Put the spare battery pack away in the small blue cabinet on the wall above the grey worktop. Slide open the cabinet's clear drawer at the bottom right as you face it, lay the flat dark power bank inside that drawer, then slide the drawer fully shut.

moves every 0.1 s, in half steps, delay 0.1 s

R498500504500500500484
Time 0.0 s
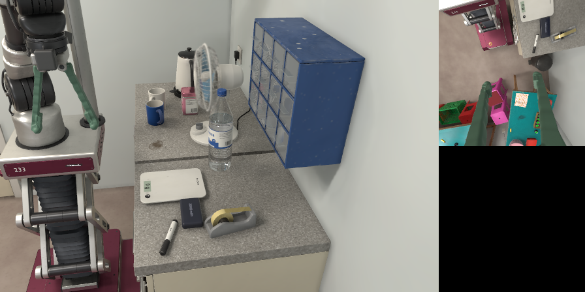C532 R420594419500600500598500518096e372522496

R508500508501502498500
R519504512503508497500
R541510522507516494500
R567516531512526492500
R589522541517534490500
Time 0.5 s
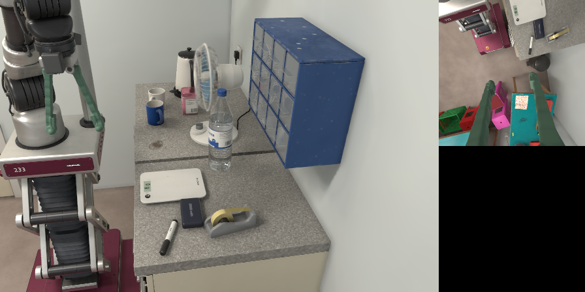C532 R426596422504600504599496510080e373523496

R604526547519540486500
R610528552520542485500
R612528553522544485500
R613528551522544485500
R614528549521544483500
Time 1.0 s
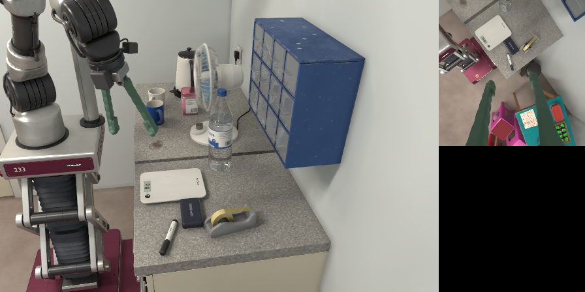C532 R455603434519596518595487470080e383528491

R611528550521544483500
R613526551521544483500
R616528550520544485500
R616528550520544485500
R614528549521544483500
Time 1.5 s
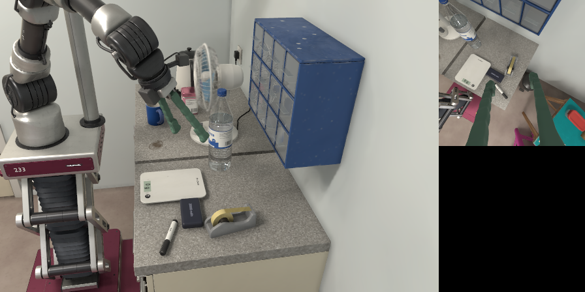C532 R489612447542587524570486430080e395533490

R612526548521546483500
R612528548521546483500
R615528547521544483500
R607526544520542485500
R594522539516538487500
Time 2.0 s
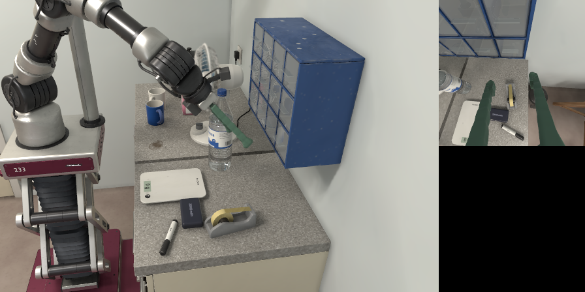C532 R516619458561577520538494408080e404538492

R572516531511530490500
R546510520506520492500
R522502510502510494500
hold
R500498504
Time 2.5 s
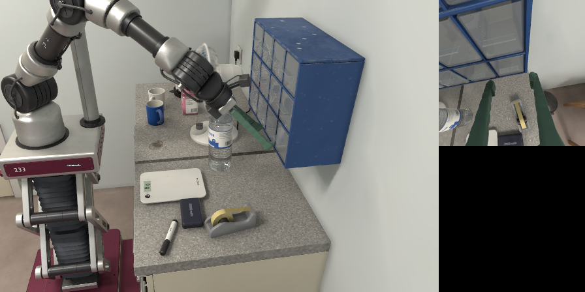C532 R530622463569571513519500402080e412542495

hold
hold
hold
hold
R499498506
hold
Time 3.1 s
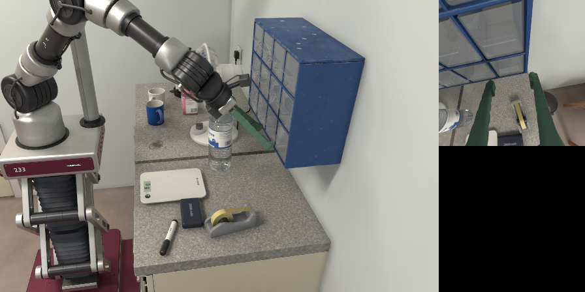C532 R530622463569571513519500402080e411542495

hold
hold
R506506507
R515512511500500500495
R529522515
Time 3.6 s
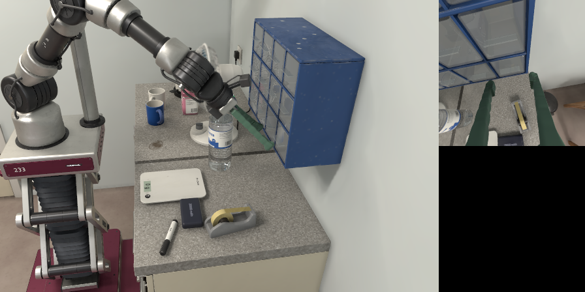C532 R531623464569571513519500402080e412542495

R537528516501502498494
R532526516
R522516514
R509506508
hold
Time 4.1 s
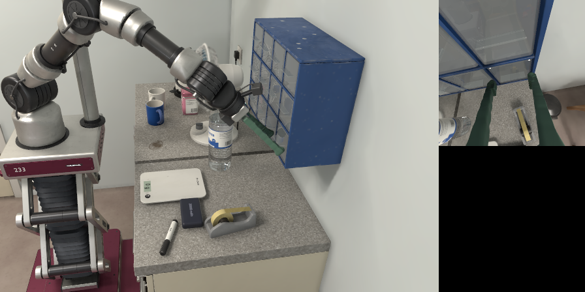C532 R539629467570571513519500402074e418548496

hold
R498500504500500500492
hold
hold
hold
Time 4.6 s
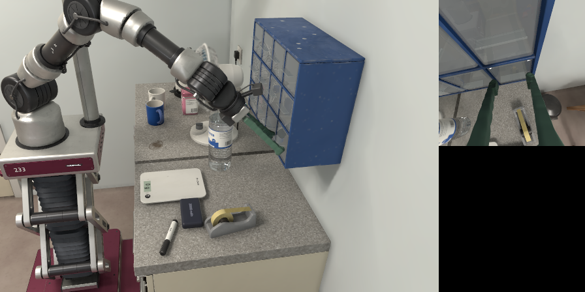C532 R539629467570570513519500402066e419548495

R498498504500500500460
R498498504500500500460
R499498513500498500460
R499498513500498500490
R493498512500498500490
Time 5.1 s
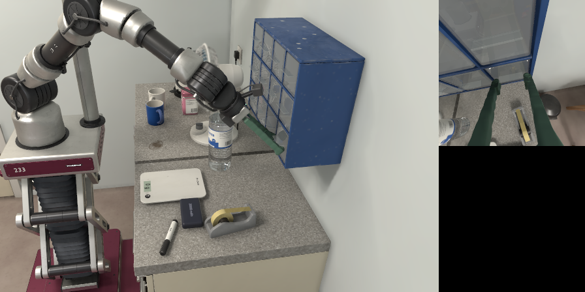C532 R539629466570570513518500402054e419548495

R481498509500498500490
R461498505
R436498501
R419498495
R413498495499498502500
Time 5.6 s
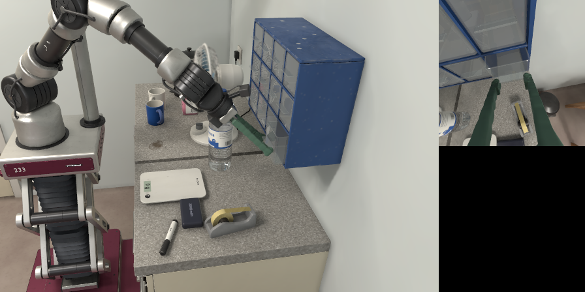C532 R530629464570570513518500402054e413544494

R421498496e463484475
R439498500e476492479
R455498504e485500478
R463498506e490504478
R467498505
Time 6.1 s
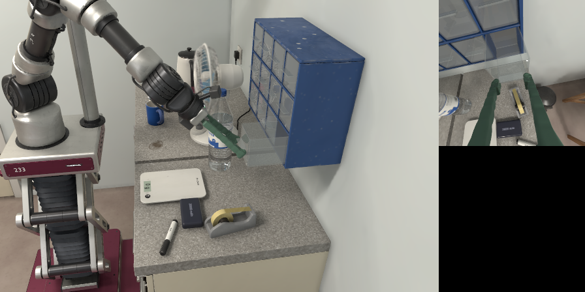C532 R513629461570570512518500402054e400535491

R473498508
R483498510
R491498511
hold
hold
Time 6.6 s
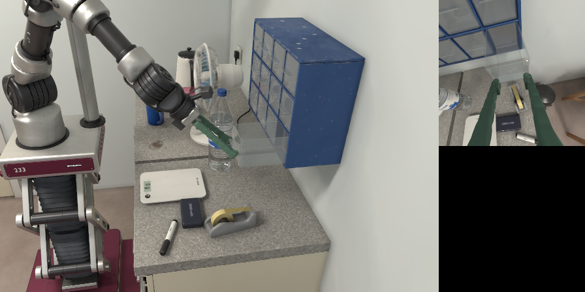C532 R509629460570571512518500402054e397534491

R496498505500500500500
hold
hold
hold
R497498503
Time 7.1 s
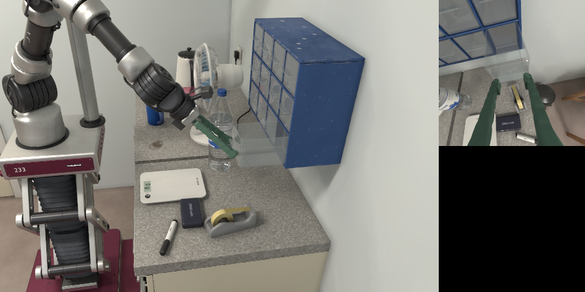C532 R509629460570571512518500402054e397534491

hold
hold
hold
hold
hold
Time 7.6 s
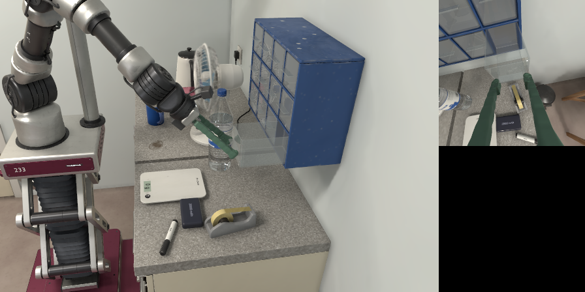C532 R509629460570571512518500402054e397534491

hold
hold
R497498503500500500532
hold
hold
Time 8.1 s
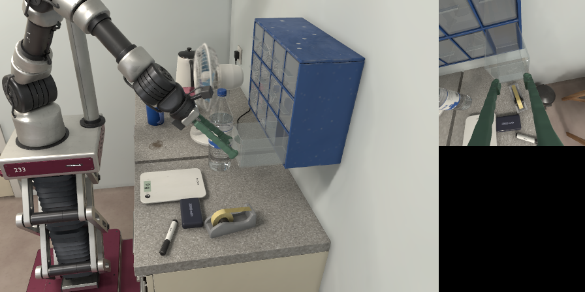C532 R508629460570571512518500402059e397534491

hold
R498500504
R489500504497494501500
R477502508494488504500
R459506504491478507500
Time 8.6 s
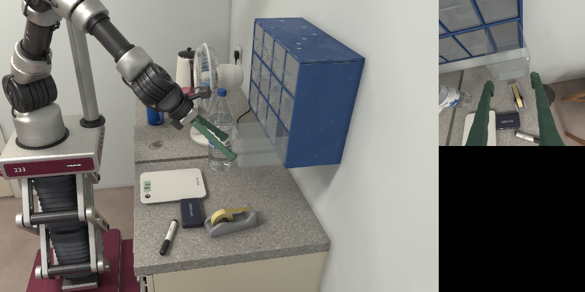C532 R507629460569571513521499402086e396533491

R443514501484468511500
R442532508481460514500
R450550520478454516500
R462564532477452518500
R470570539477452518500
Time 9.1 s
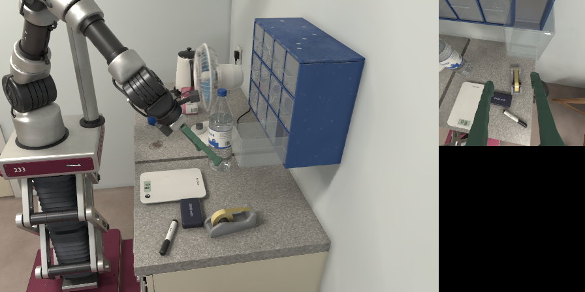C532 R493638462554581522553488416086e395533490

R474576541477452518500
R475574542478452516500
R475574542476452516500
R474574539476452516500
R474576541475452517500
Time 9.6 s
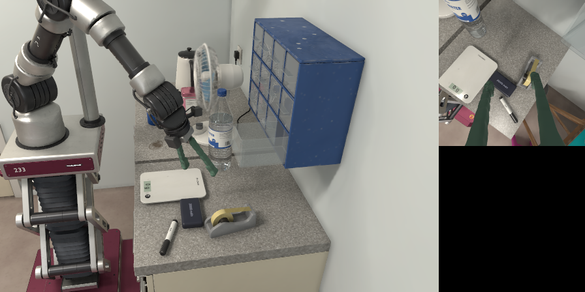C532 R486658473530593522586484452086e405539492

R474574539475452517500
R475572537475452517500
R475572537476454516500
R478566536478458515500
R479558532481462514500
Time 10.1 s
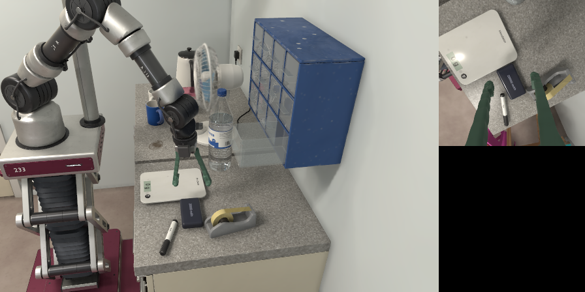C532 R480678482508599509600492497086e419546500

R486540522485472509500
R489524515491484507500
R494510508
R498502504497498501500
hold
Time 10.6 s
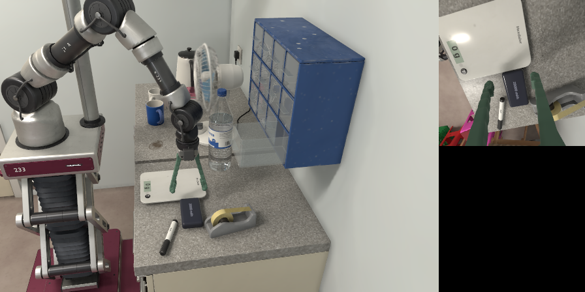C532 R477687486500600500599500515086e426551508

hold
R500506500
R503516499
R504530495
R504540495501500498495
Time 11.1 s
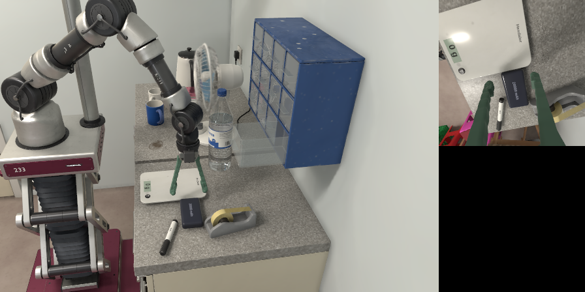C532 R477689486500600500599500516086e427553508

R501546498
R500544500
R499534502
R499522502
R499508502
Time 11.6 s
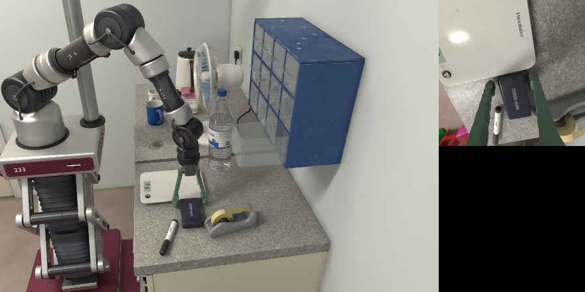C532 R478700485500600500599500516081e432560506

R498502504
hold
R500498504499500502495
hold
hold
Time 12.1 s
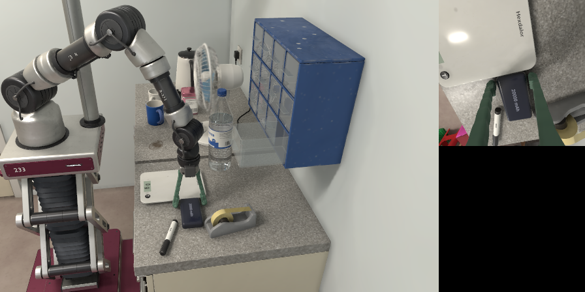C532 R478701485500600500599500516076e433561506

R499500502
R499500502500498500460
R499500502500498500460
R499498502500500500460
R498498504500500500490
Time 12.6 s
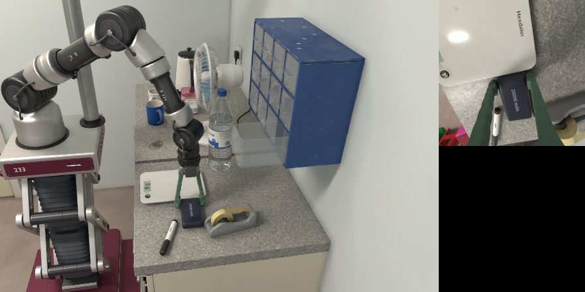C532 R478701485500600500599500516066e433561506

R498498504500500500490
R498498504500500500490
hold
hold
hold
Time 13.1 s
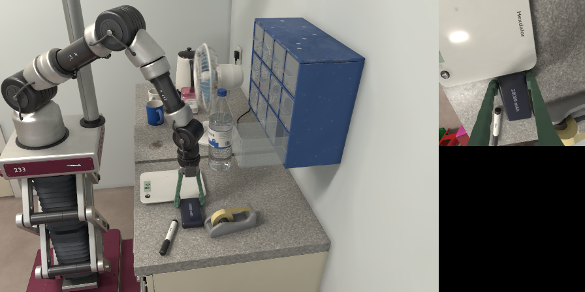C532 R478701485500600500599500516066e433561506

hold
R501488503501502498500
R502472501
R501446498503504497500
R501418498504508495500
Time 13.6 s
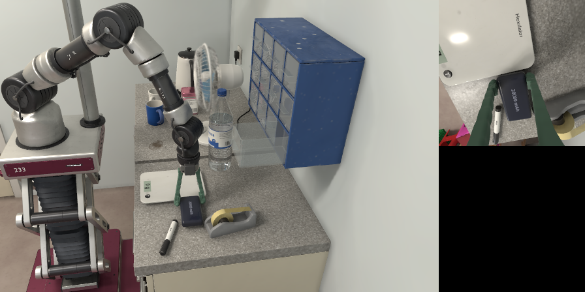C532 R478697484501600501599499515066e431559505

R504396495510518491500
R508386491518526488500
R513386486524532484500
R514388482526536481500
R513390484526536481500
